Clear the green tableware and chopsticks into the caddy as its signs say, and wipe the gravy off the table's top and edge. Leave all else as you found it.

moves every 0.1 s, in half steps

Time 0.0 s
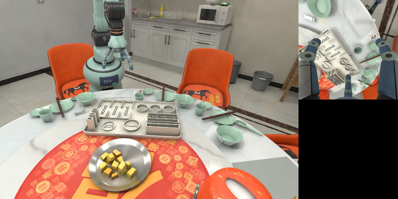C532 R463578462500600500590500543142t500418647i571541647m429541647e430477533

hold
B501502497
B504508488
B508515476
B512522465
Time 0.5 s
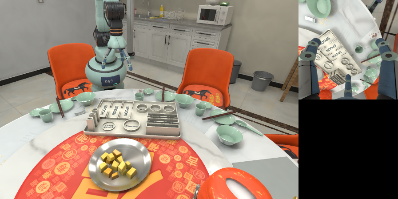C532 R463578460500600500592500539142t500418647i571541647m429541647e433477533

B516527457
B518530452
B518532449
B517531450
B517529453
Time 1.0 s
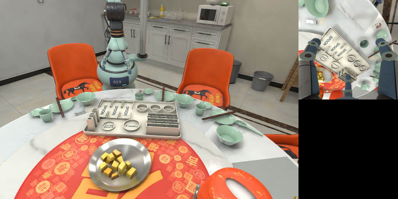C532 R464578452500600500597500523142t500418647i571541647m429541647e448477529

B514524460
B511519469
B507512481
B503505492
hold
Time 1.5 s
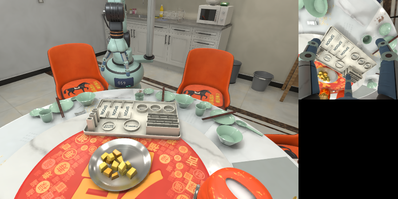C532 R465578447500600500599500513142t500418647i571541647m429541647e456478525

hold
hold
hold
hold
hold
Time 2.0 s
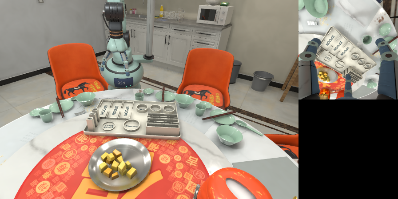C532 R464578448500600500599500513142t500418647i571541647m429541647e456477526

R524496501500506500500t500505500i495497500m505497500
R555494501500514500500t500512500i490494500m510494500
R585506504500518500500t500511500i490494500m510494500
R605522503500516500500t500509499i491495499m509495499
R615532504500514498500t500506500i491495500m509495500
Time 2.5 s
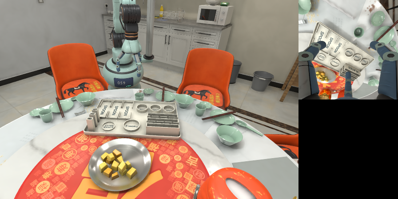C532 R484580448499600500600501501118t500432647i557533647m443533647e459478523

R615536504500514498500t500505500i490495500m510495500
R613538504500516498500t500506500i490494500m510494500
R613540504500518498500t500507500i491495500m509495500
R615542504500520498500t500508500i496498500m504498500
R613540504500522498500t500508500i497498500m503498500
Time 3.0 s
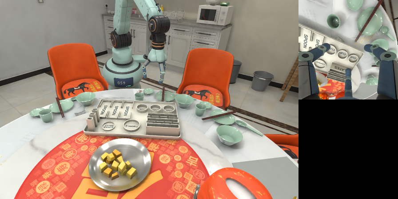C532 R515590450499600500599501484093t500443647i546527647m454527647e470484513

R613540504500522498500t500505500i500499500m500499500
R613540502500522498500t500503500i489494499m511494499
R613542504500522498500i498499500m502499500
R613542504500522498500t500501500i498499500m502499500
R613540502500520498500t500503500i504502500m496502500
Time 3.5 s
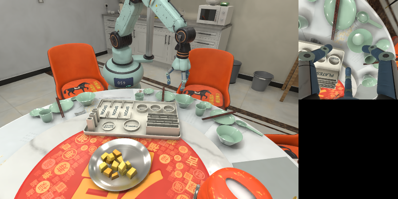C532 R546601452499600500593501464083t500447647i541524647m459524647e488496504

R613540502500518498500
R613542502500516498500
R613544502500514498500
R611546503498514498500
R603546504498514498500
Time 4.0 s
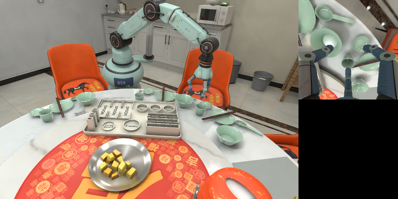C532 R576613453499600500587501451085t500450647i544525646m456525646e509516500

R581544502500514498500
R557540501500514498500
R528524499
hold
hold
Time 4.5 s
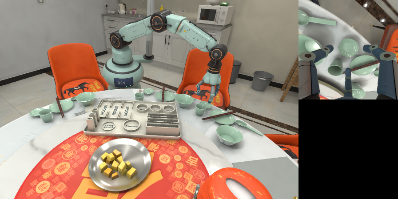C532 R587620454500600500583500444085t500450647i544525646m456525646e518530499

hold
R500524500
R500546502500502500500
R502552502
R502546500
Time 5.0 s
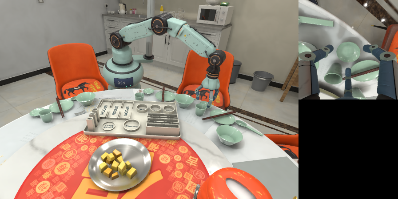C532 R587628454500600500582500443085t500450647i544525646m456525646e519533499

R500542500
R500536500
R500522500
hold
hold
hold
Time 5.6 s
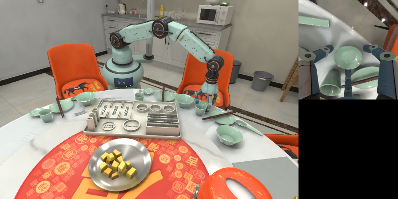C532 R587635454500600500582500443085t500450647i544525646m456525646e521537498

Rt500512500i490494500m510494500
Rm511494500
Rt500511500i490494500m510494500
Rt500503499i495498499m504498499
Rt500506498i492496498m508496498
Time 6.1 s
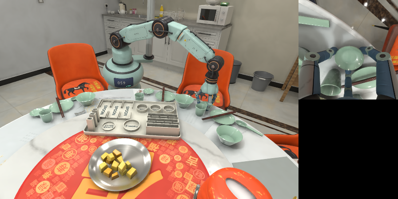C532 R587635454500600500582500443062t500461647i534519647m466520647e521537498

Rt500508498i489494497m511494497
R500488500i491495498m509494498
R500466500t500509498i491494498m509494498
R490438499500502500500
R471412495500506500500i492494498
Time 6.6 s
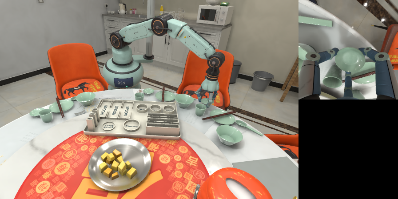C532 R586628454500600500582500443050t500468645i529516645m471516646e519532499

R442410489500510500500t500506499i491495498m509495498
R413432482500512500500t500502501i497499500m504499500
R392456477500512500500t500500501i499500501m501500501
R382474474502512502500t500500501i500501501m499501501
R378486475502512502500t500500501i500501501
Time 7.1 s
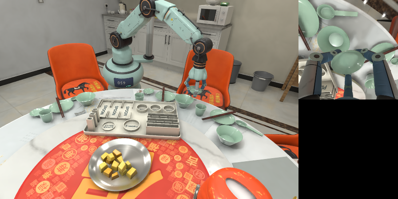C532 R562611448501600500576499435038t500473645i523513645m477513645e502510499

R380496476500512502500t500500501i501501501m499501501
R378498473500512502500
R380500470500512502500t500494501i506503501m494503501
R381500464500512500500t500493500
R386500459500512500500
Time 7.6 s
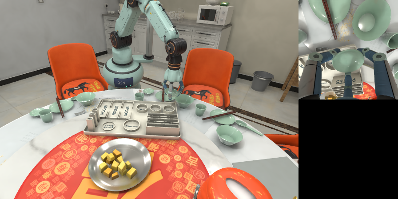C532 R529611440501600500568499427048t500468646i528516646m472516646e485500497

R388500455500512502500
R387500451500514502500t500499500m499501500
R391500445500514502500m499501500
R392500441500512502500
R394500436500512502500i501500500
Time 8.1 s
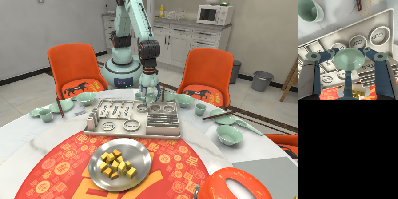C532 R499611426501600500558500419053t500465646i529517647m470517646e472499492

R395500432498512502500
R401500431498510500500
R401502429500508500500
R401504427500506502500
R401508427498508502500
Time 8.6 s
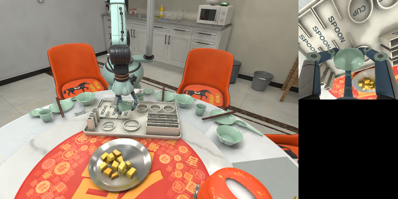C532 R474611408501600501552500414054t500465646i530517647m470517646e461508482

R412512438498508502500
R434518454498508500500
R460516471498508500500
R485508490
hold
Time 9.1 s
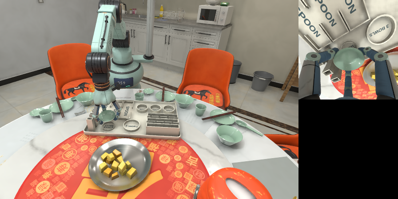C532 R456615395500600500545500411054t500465646i530517647m470517646e454517475

hold
hold
R500516496
R499530494
R499534494
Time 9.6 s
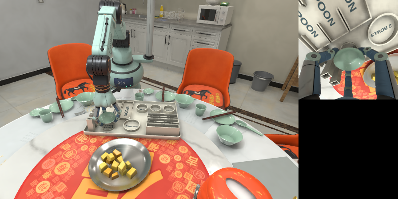C532 R456618395500600500545500411054t500465646i530517647m470517646e455519474

R500526496
R500516500
hold
hold
hold
hold
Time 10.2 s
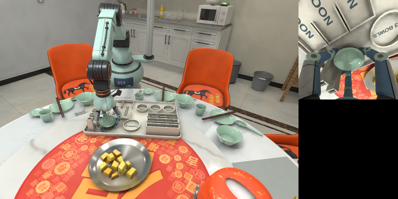C532 R456622394500600500545500411054t500465646i530517647m470517646e455521473

R500498500t500496500i503502500m497502500
R500496500t500489500i509506500m491505500
Rt500486500i512507500m488507500
R500498500t500489500i510506500m490506500
R500498500
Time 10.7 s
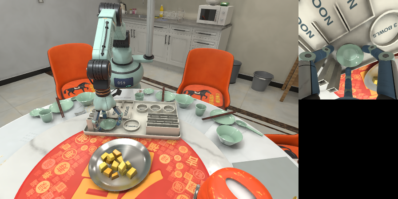C532 R456621394500600500545500411082t500451646i542524647m458524647e455521473

hold
R500498500
R500498500
R500494500
R500476500
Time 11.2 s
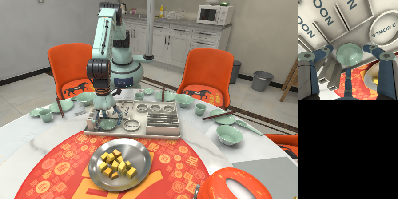C532 R456620394500600500545500411084t500449646i543525647m457525646e455520473

R503458506500502500500
R516458532500518500500
R532470565500536500500
R543486591500540500500
R549496603502534500500
